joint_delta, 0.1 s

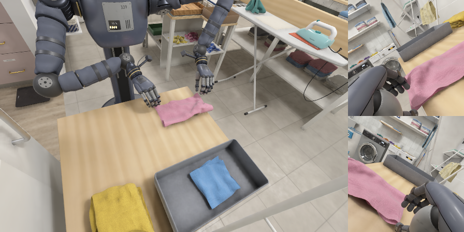R joints 53 23 -92 125 -12 -87 92, 448 48 841, 42 24 -87, 88 12 46, 30, tips 15 24 124, 21 69 125, 4 69 125, -12 70 122, -28 72 109. L joints -48 126 -11 130 130 53 -19, 448 301 837, 42 -24 -88, -88 12 -45, 40, tips 15 -19 125, 21 -74 125, 4 -75 125, -12 -75 122, -27 -77 110. Torso joints 628. Base. Camera 926 -160 1389, -52 36 -77, 44 89 12

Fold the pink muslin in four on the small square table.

R528523492535511522461499t500500500i500500500m500500500r500500500l500500500 L580500429478379438568501t500500500i500500500m500500500r500500500l500500500 B500500500
